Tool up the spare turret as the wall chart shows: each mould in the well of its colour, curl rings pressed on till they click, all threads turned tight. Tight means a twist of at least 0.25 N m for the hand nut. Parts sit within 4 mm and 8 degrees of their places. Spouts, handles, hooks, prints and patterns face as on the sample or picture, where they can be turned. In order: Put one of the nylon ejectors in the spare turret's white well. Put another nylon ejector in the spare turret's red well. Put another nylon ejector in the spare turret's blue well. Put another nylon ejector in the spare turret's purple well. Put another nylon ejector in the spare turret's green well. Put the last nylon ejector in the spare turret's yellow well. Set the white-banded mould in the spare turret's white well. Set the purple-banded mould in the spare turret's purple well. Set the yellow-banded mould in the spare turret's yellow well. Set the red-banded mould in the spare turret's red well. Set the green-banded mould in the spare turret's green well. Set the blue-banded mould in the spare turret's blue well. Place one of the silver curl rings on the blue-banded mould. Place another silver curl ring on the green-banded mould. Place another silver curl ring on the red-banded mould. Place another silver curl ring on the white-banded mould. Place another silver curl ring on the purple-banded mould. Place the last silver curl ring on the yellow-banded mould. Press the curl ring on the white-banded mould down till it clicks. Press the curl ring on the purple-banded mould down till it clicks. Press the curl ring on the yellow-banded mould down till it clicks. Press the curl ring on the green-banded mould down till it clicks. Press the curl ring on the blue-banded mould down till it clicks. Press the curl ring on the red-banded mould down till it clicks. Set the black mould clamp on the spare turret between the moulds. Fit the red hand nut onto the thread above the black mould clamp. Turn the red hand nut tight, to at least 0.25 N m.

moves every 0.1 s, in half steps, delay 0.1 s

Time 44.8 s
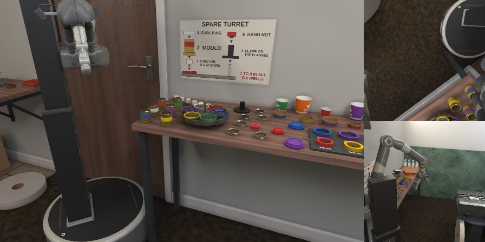C523 R428532440500600500461500592152t500408676i530590678m500590678r470590678e404415524

hold
Ri500503499r500503499
Ri500513494r500513494
Ri500520490r500520490
Ri500527483r500527483
Ri500521485r500521485
Ri500513489r500513489
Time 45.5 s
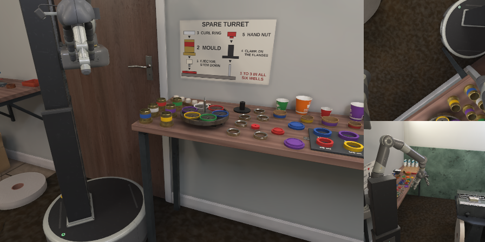C523 R428532440500600500461500592152t500407676i530615665m500590678r470615665e404415524

Ri500507494r500507494
hold
Rt500501500m500499500
R502500505500498500500t500509500m500491500
R505500510500494500500t500512500m500488500
R515500531500482500500t500511499m500489499
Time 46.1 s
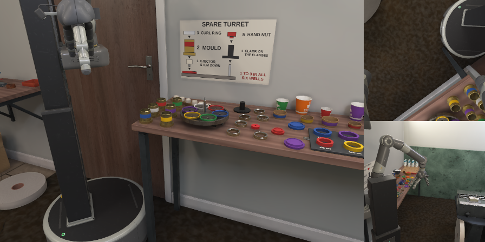C523 R428532441500600501461499592152t500410676i530625657m500587679r470625657e404415524

R529500557500466500500t500509499m500490499
R541498581500454500500t500507500m500489500
R548498598500444500500t500507500m500488500
R553500608500440500500t500507500m500488500
R556500611500440500500t500507500m500488500
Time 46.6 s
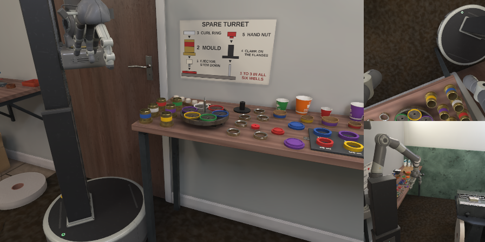C523 R437532458500600500431500573119t500425676i530625657m500567678r470625657e399412534

R557500614502440501500t500508500m500488500
R558500618502440501500t500508499m500488500
R558500625502440501500t500509500m500488500
R556500630502440501500t500509500m500488500
R554500634503440499500t500510500m500488500
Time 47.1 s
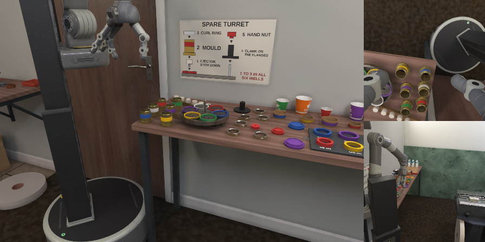C523 R452532490499600499403499522090t500436676i530625657m500549678r470625657e389410546

R553500638503440499500t500510500m500495500
R548500640503442499500t500510500m500495500
R542500644503440499500t500510500
R536500644503440499500t500511500m500497500
R531500645503440499500t500512500
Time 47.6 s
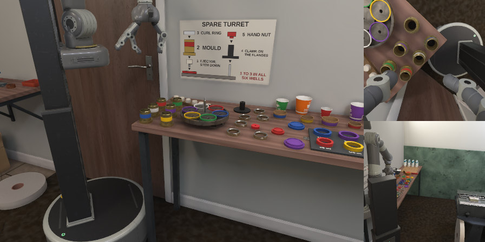C523 R466532529500600499406499465065t500450676i530625657m500538678r470625657e385409551

R526512641503440499500t500504499i500499501m500492498r500499501
R521528637502440501500t500513497i500494505m500477494r500494505
R516550635502440501500t500504499i500500501m500496499r500500501
R515572631504440499500t500502501m500508502
R512582617504446499500
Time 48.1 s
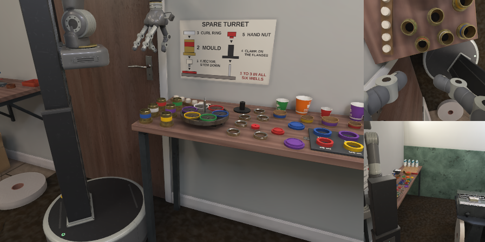C523 R472538567500600498441498419036t500463675i530622659m500523675r470622659e394410552

R509580599503452499500t500499501
R507560570503464499500i500501499r500501499
R504534537503482499500e544512503
R502516513503494499500e520506497
R501506503503498499500
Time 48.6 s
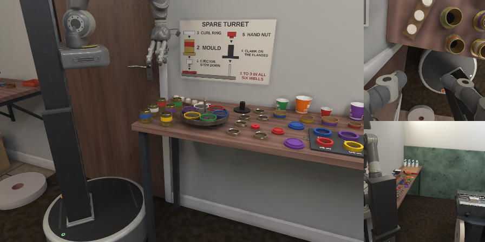C523 R473556591500600499477498403050t500462676i530624657m500535678r470624657e415414557

hold
hold
hold
B500500498
B500500494
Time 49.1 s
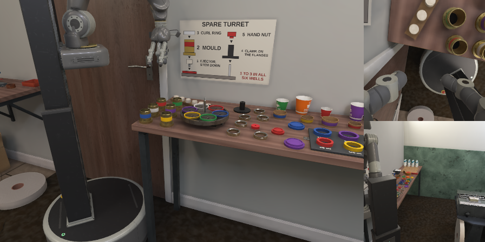C523 R473556591500600500478500402050t500462676i530624657m500535678r470624657e416415557

B500500487
B500500480
R501500498 B500500474
B500500468
R501500498 B500500462
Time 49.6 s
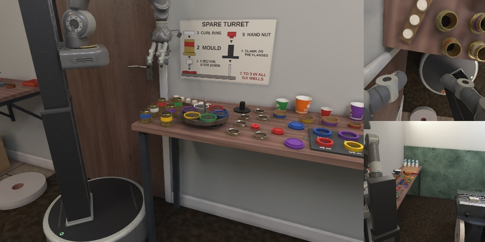C523 R476556585500600500472500404050t500462676i530624657m500535678r470624657e416415554

B500500456
B500500451
B500500446
B500500442
B500500437
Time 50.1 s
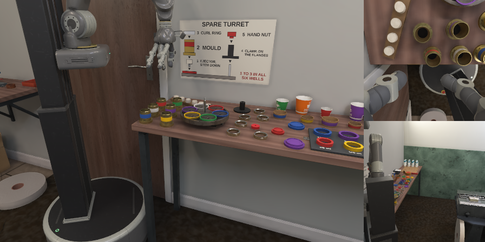C523 R481556566500600500456500410050t500462676i530624657m500535678r470624657e417415546

R501500498 B500500433
B500500429
B500500426
B500500423
R500498500500502500500 B500500421
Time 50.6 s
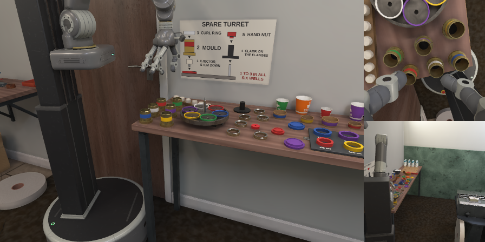C523 R483557536500600500434500425050t500462676i530624657m500535678r470624657e416415534

B500500419
R500500500 B500500418
B500500417
B500500417
B500500416
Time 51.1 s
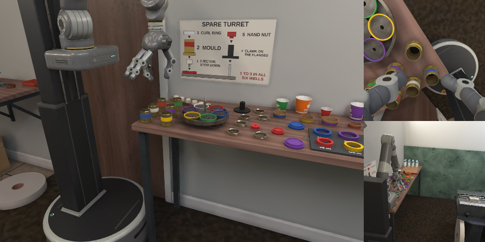C523 R475556502500600500414500449050t500462676i530624657m500535678r470624657e411415520

B500500417
B500500418
B500500420
B500500422
B500500425
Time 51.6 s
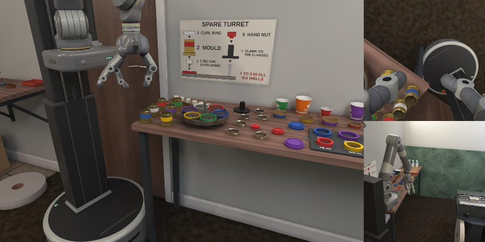C523 R457556472500600500402500479050t500462676i530624657m500535678r470624657e401415509

B500500428
B500500432
B500500436
B500500440
B500500444
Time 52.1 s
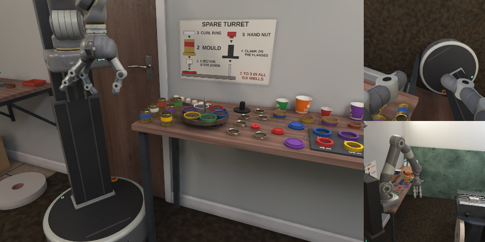C523 R434556451500600500400500506050t500462676i530624657m500535678r470624657e390415503

B500500449
B500500455
B500500460
B500500466
R502500501 B500500472
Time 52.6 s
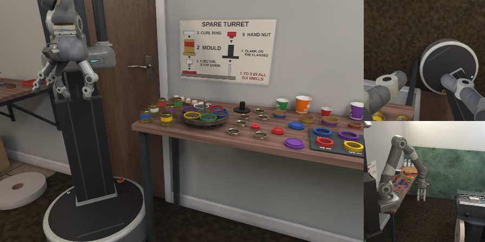C523 R415556441500600500403500525050t500462676i530624657m500535678r470624657e382415500

B500500479
R502500501500498500500 B500500485
B500500491
hold
B500500499
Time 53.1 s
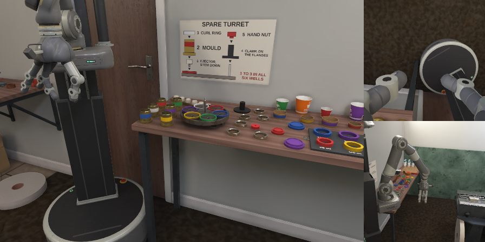C523 R408556438500600500405500531051t500462676i530624657m500535678r470624657e379415499

B500500498
B500500496
B500500494
B500500493
B500500492
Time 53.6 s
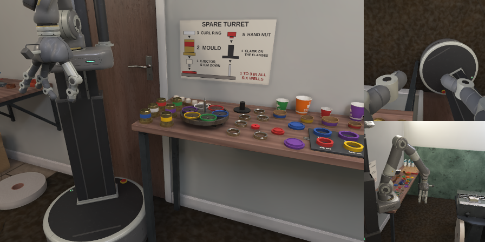C523 R406556438500600500405500532051t500462676i530624657m500535678r470624657e378415499

B500500491
B500500489
B500500488
B500500487
B500500486
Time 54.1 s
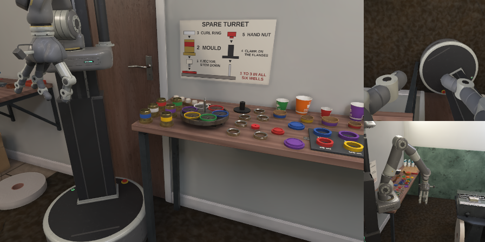C523 R402556436500600500407500536051t500462676i530624657m500535678r470624657e377415499

B500500485
B500500484
B500500484
B500500483
B500500483
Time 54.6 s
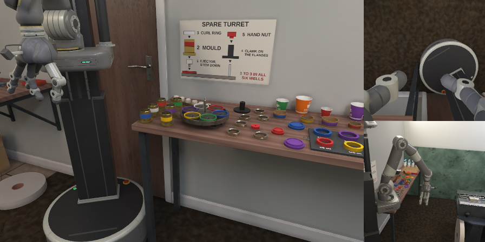C523 R396556435500600500409500541051t500462676i530624657m500535678r470624657e374415498

B500500482
B500500483
B500500483
B500500483
B500500483
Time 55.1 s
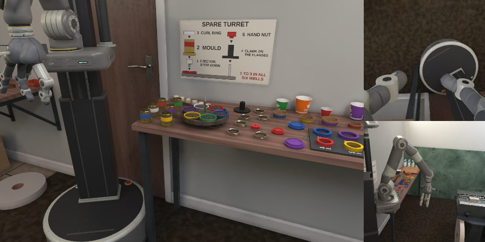C523 R389556433500600500412500547051t500462676i530624657m500535678r470624657e371415498

B500500483
B500500484
B500500485
B500500486
B500500487
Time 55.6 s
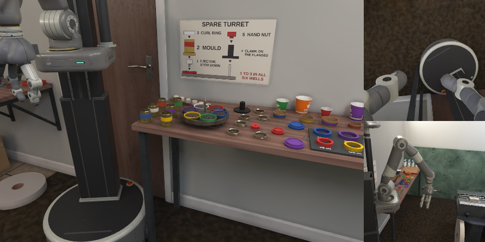C523 R382556432500600500415500553051t500462676i530624657m500535678r470624657e368415498

B500500488
B500500488
B500500489
B500500491
B500500493
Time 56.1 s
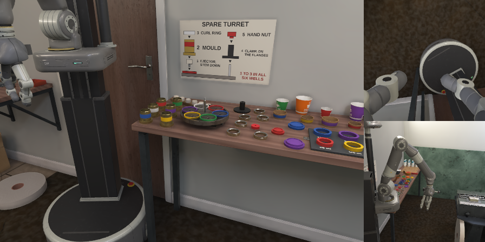C523 R376556432500600500418500557051t500462676i530624657m500535678r470624657e366415499

B500500494
B500500496
B500500497
hold
hold
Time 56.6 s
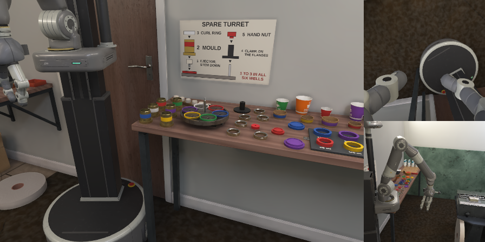C523 R374556432500600500419500558051t500462676i530624657m500535678r470624657e365415499

hold
hold
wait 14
B496500506
B486500520
B473499538
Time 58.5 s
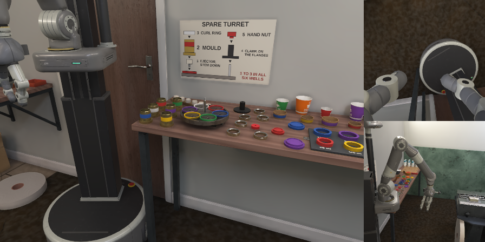C523 R374557432500600500419500558051t500462676i530624657m500535678r470624657e365415499

R504496508 B464498553
B459498558
R500500500 B460498555
B467499547
B478499532
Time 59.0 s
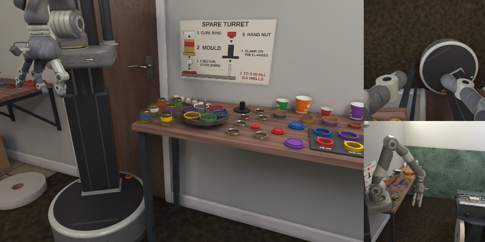C523 R394556454500600500409500542051t500462676i530624657m500535678r470624657e372415518

B491500513
R498502495 B499500495
R498502495 B501500480
B500500467
R497498501 B500500455
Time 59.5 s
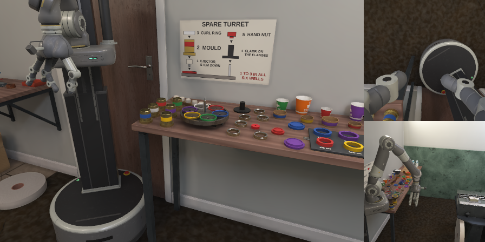C523 R396557460499600500408500539051t500462676i530624657m500535678r470624657e372415523

B500500445
B500500437
B500500431
R499500502 B500500427
R497500501 B500500426
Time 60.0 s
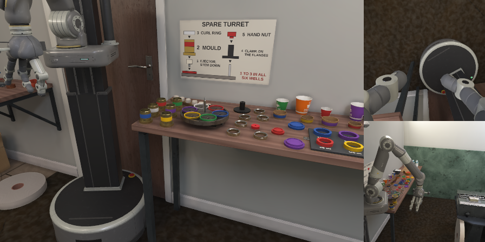C523 R372556457500600500418500558051t500462676i530624657m500535678r470624657e362415523

B500500427
B500500431
R502500501 B500500438
B500500447
B500500457
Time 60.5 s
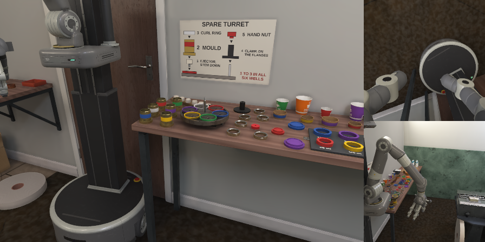C523 R341556460500600500437500577051t500462676i530624657m500535678r470624657e350415527

B500500468
B500500481
R503500499 B502500493
B512500500
B528500501
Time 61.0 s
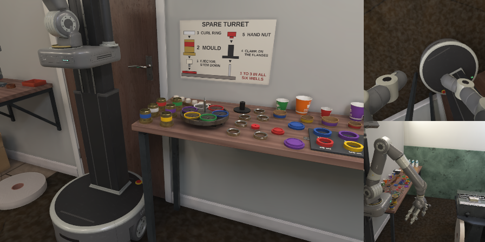C523 R330556463500600500445500584051t500462676i530624657m500535678r470624657e345415529

R498502495 B541500501
B547500500
B544500500
B533500500
B517500501
